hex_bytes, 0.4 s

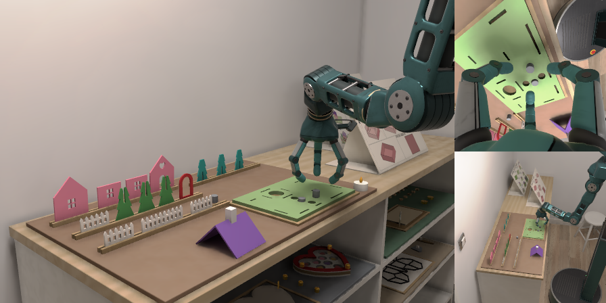R 219 315 1066, 0 100 0, -18 0 -98, 66, tips 0 -42 149, 35 20 149, -35 20 149. Base. Camera 1193, 0 23 97, 100 1 0

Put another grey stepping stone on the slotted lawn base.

8008008008008008000008006BD7F991B8A77F86E68A57FA800800800
